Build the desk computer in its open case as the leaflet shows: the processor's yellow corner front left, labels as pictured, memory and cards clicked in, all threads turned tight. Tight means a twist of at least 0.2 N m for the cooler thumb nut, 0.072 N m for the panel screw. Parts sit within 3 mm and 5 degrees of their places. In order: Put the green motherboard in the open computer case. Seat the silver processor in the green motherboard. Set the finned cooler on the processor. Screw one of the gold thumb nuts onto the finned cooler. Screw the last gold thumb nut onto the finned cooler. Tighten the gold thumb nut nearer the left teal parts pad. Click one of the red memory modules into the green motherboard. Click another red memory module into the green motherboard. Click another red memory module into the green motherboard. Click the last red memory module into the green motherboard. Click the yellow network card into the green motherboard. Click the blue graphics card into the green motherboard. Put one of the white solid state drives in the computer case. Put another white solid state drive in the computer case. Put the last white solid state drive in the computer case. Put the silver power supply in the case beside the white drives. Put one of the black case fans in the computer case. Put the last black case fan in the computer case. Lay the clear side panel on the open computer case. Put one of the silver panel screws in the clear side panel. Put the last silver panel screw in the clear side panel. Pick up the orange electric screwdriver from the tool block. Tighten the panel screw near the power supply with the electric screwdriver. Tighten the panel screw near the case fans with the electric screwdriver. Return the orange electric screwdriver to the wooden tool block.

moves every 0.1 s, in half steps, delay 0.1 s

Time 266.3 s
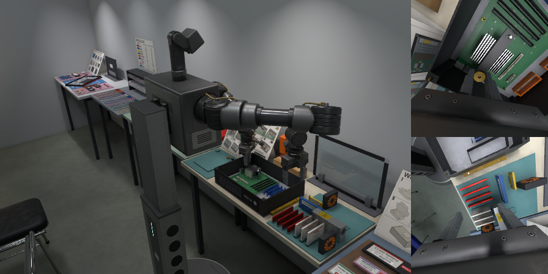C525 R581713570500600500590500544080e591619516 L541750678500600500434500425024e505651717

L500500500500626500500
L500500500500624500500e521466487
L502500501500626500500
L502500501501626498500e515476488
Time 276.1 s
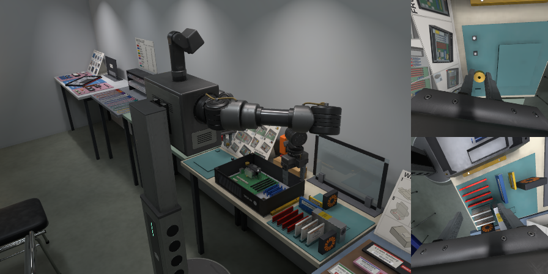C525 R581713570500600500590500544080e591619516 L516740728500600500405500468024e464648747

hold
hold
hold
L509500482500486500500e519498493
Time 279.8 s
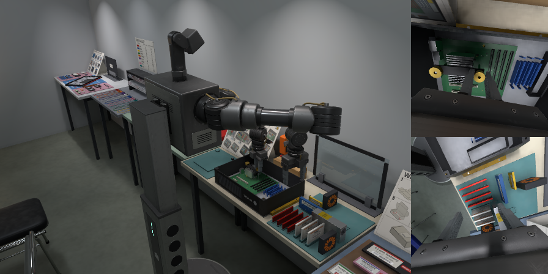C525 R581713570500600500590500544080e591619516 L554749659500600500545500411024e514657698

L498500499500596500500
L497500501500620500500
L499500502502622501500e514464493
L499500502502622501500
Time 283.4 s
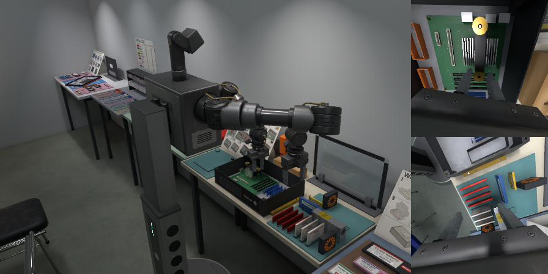C525 R581713570500600500590500544080e591619516 L554749659500600500588500547033e517649696

L497500501500380500500
L497500501501378498500
L500500500501378498500e492520502
L500500500500378500500e501502498
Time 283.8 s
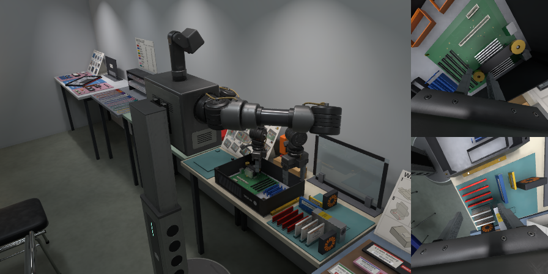C525 R581713570500600500590500544080e591619516 L554749659500600500512500599033e514657698

L500500500500380500500e503496499
L500500500500378500500e501498498
L500500500500378500500e501498498
L500500500500380500500e498502499
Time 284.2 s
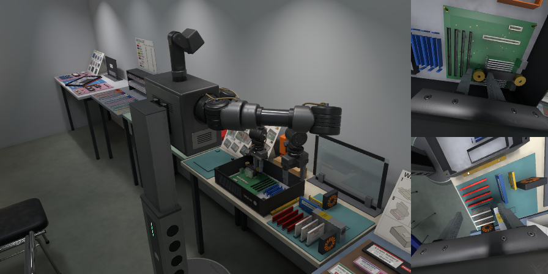C525 R581713570500600500590500544080e591619516 L554749659500600500441500581033e514656697

L500500500500380500500e498506499
L500500500500378500500e500500500
L500500500500378500500e500500500
L498498499500380500500e499500502
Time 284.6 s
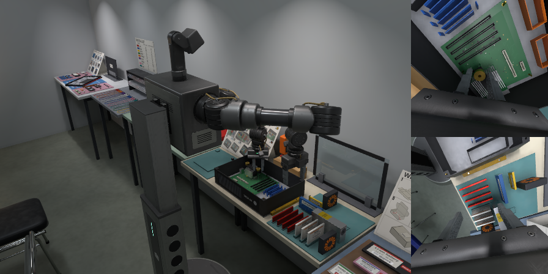C525 R581713570500600500590500544080e591619516 L554749659500600500400500508033e514657697

L498500499500378500500e503494499
L499500502500378500500
L500500500500378500500e501500498
L500500500500378500500e500498500
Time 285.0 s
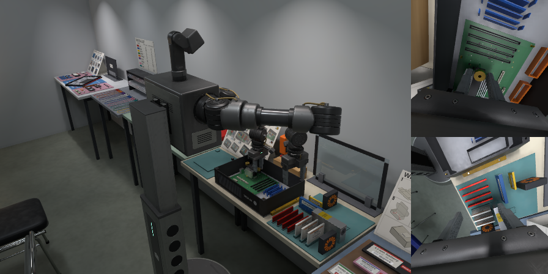C525 R581713570500600500590500544080e591619516 L554749659500600500436500423033e514657697

L500498500500380500500e500498500
L500500500500378500500e497504501
L499500502500394500482
L498500499500474500500e502496501
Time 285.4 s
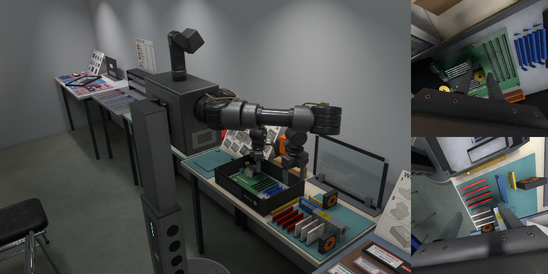C525 R581713570500600500590500544080e591619516 L554749659500600500515500401033e514658697

L500502500500566500500
L500500500500616500500
L499500502500626500500
L499500502500626500500e516462494
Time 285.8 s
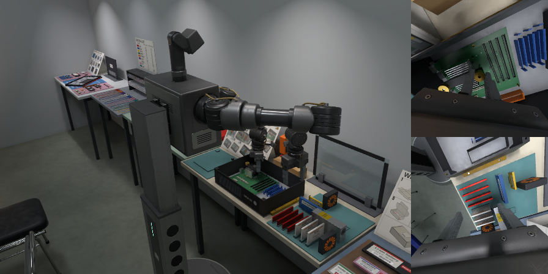C525 R581713570500600500590500544080e591620516 L554749659500600500473500404023e516653697

L499500502500626500500
L499500502500628500490
L501500503500628500500
L501500503500626500500
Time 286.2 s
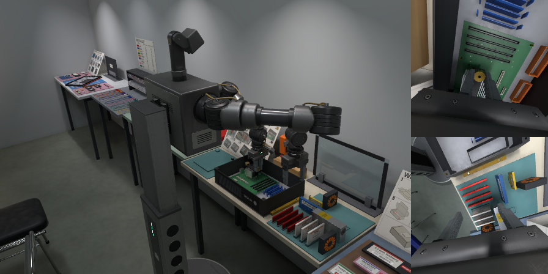C525 R581713570500600500590500544080e591619516 L554749659500600500408500461022e519646695

L501500503502626501500e504486493
L501500503503628499500
L501500503500626500500e501496498
L501500503500628500500e500502500
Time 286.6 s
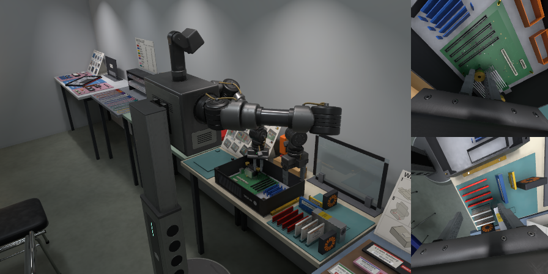C525 R581713570500600500590500544080e591619516 L554750659500600500407500536022e520643694

L501500503501626498500e498506503
L501500503501626498500e499500502
L502500501500628500500e500498500
L502500501500626500500e500500500
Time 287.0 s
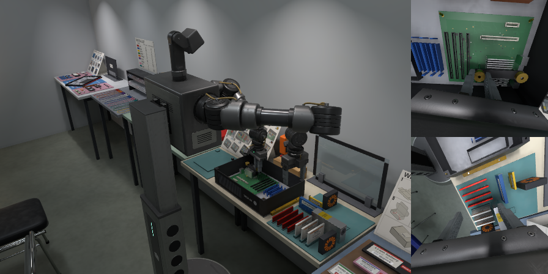C525 R581713570500600500590500544080e591619516 L554750659500600500481500598022e520643694

L502500501500626500500e499500502
L502500501500626500500e500500500
L502500501500626500500e500500500
L502500501500628500500e500500500
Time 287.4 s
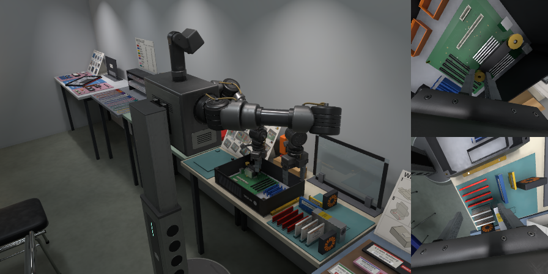C525 R581713570500600500590500544080e591620516 L554750659500600500564500577022e520643694

L502500501500626500500e500496500
L502500501500624500500e500496500
L500500500500628500500
L500500500500628500500
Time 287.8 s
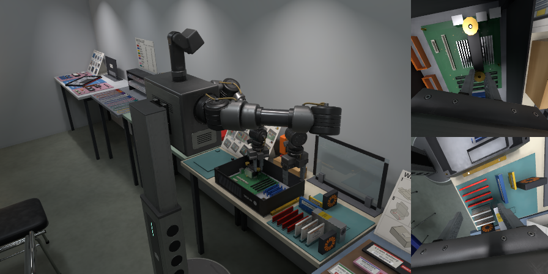C525 R581713570500600500590500544080e591620516 L554750659500600500600500510022e520643694

L500500500500620500500
L500498500500578500500
hold
hold
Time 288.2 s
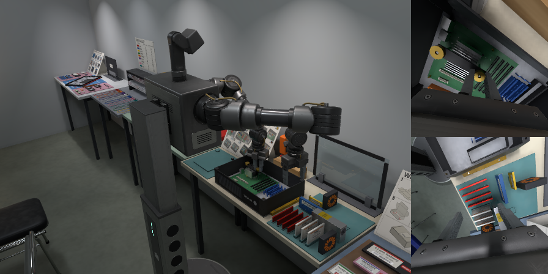C525 R581713570500600500590500544080e591620516 L554750659500600500578500437022e522638691

L500498500500500500500
hold
L500498500500474500511
L500498500500426500500
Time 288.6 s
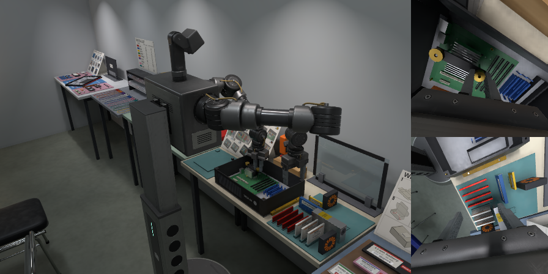C525 R581713570500600500590500544080e591620516 L554750659500600500578500437022e522638691

L500498500500390500500
L499500502500378500500
L499502502500376500500
L499502502500374500500
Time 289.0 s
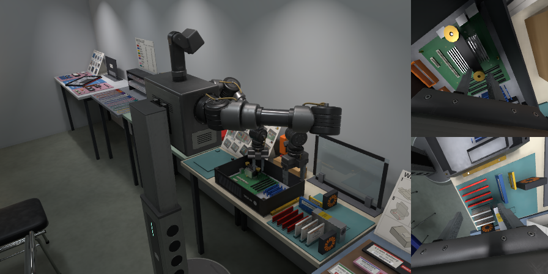C525 R581713570500600500590500544080e591620516 L554749659500600500600500495033e520643694

L498500499500376500500
L500500500500376500500
L500500500500376500500
L500500500500376500500
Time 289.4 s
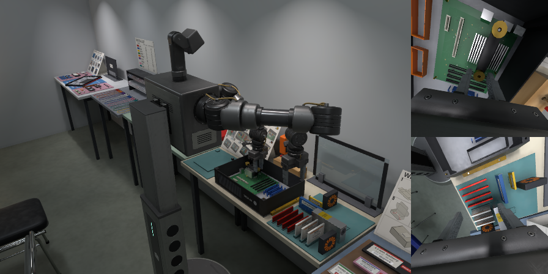C525 R581713570500600500590500544080e591620516 L554749659500600500567500575033e517650697

L500500500500376500500
L499500502500376500500e492518502
L498500499500376500500e496510499
L500500500500376500500e499504497
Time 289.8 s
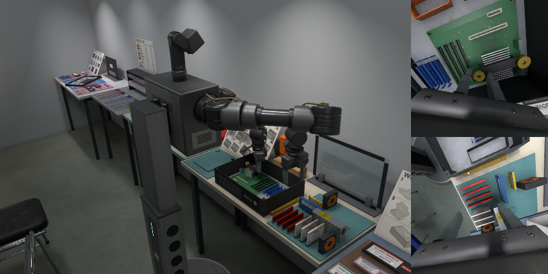C525 R581713570500600500590500544080e591620516 L554750659500600500485500599033e514656698

L500500500502374501500e503498495
L500500500502374501500e502498497
L500500500500376500500e500500500
L500500500500374500500e499500502
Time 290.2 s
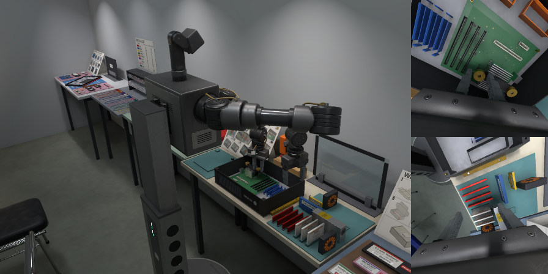C525 R581713570500600500590500544080e591619516 L554750659500600500409500542033e514657697

L500500500500376500500e500500500
L500500500500376500500e501500498
L500498500500376500500e500500500
L498500499500374500500e499500502
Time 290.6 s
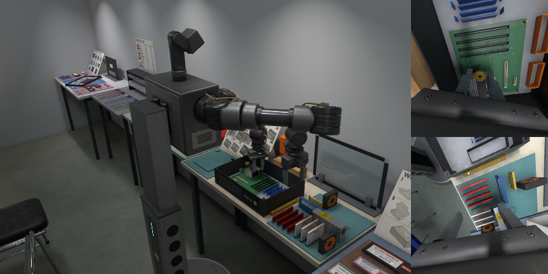C525 R581713570500600500590500544080e591619516 L554750659500600500405500468033e514657697

L498500499500374500500e500504500
L499500502500374500500e500502500
L499500502500374500500e500498500
L500500500500374500500
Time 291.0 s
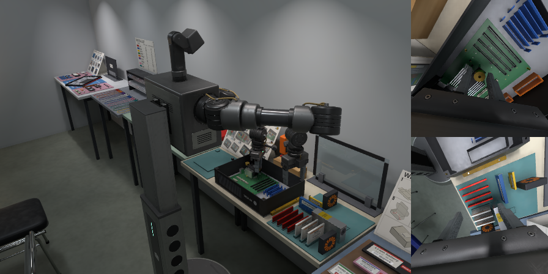C525 R581713570500600500590500544080e591620516 L554750659500600500465500406033e514657697

L500500500500428500482
L498502499500524500500e506490499
L500500500500596500500
L500500500500624500500
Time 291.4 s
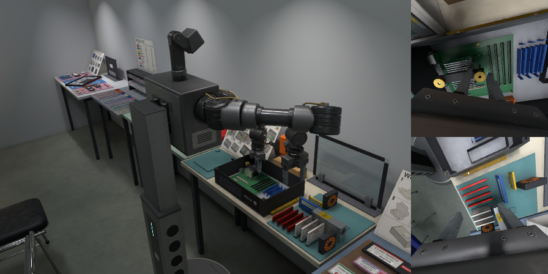C525 R581713570500600500590500544080e591619516 L554750659500600500499500400024e515656697

L499500502500626500500
L499500502500626500500e516464494
L499498502502628501500
L499498502502628501500
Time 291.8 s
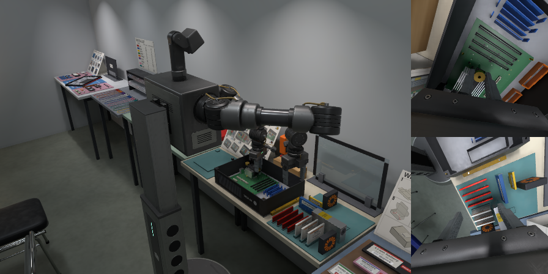C525 R581713570500600500590500544080e591619516 L554750659500600499429500430024e516651697

L501498503500628500500e520460484
L501498503500626500500e510472492
L501498503501626498500e505490496
L501498503501626498500e500502500
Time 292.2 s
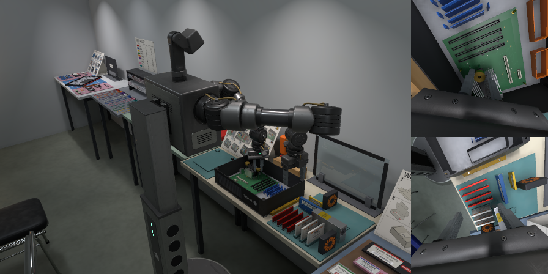C525 R581713570500600500590500544080e591620516 L554750659500600500401500512023e520644694

L501498503500626500500e501498498
L501498503500626500500e500496500
L502498501501626498500e499498502
L502498501501626498500e498500503
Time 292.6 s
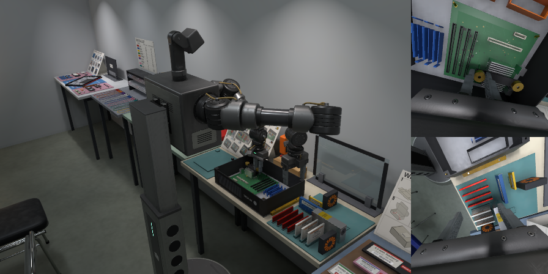C525 R581713570500600500590500544080e591619516 L554750659499600500447500585023e520644694

L502498501500626500500e499498502
L502498501500626500500e499498502
L502498501500626500500e499498502
L502498501500626500500e499496502
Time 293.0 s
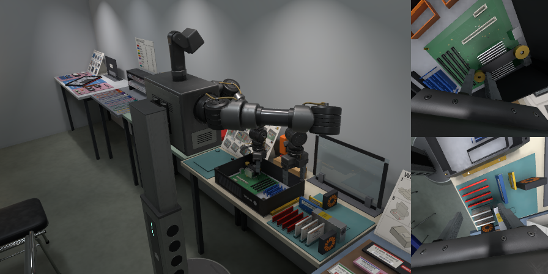C525 R581713570500600500590500544080e591619516 L554750659500600500532500595023e520644694

L502498501500624500500e499496502
L502498501500626500500e498498503
L502498501500626500500e498500503
L500498500500626500500e504494498
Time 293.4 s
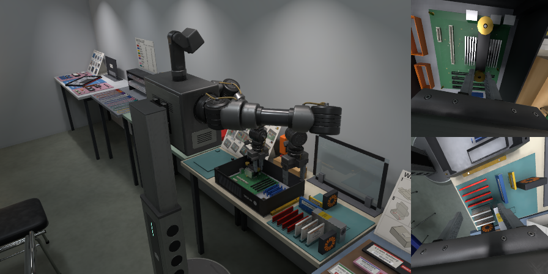C525 R581713570500600500590500544080e591619516 L554750659500600500597500524023e520644694

L500498500500626500500
L500498500500626500500
L500498500500600500500
L500498500500554500500
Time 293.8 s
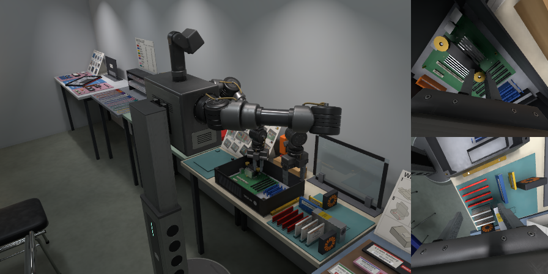C525 R581713570500600500590500544080e591620516 L554750659500600500581500441023e522639692

L500498500500516500490
L500498500500502500500
hold
hold
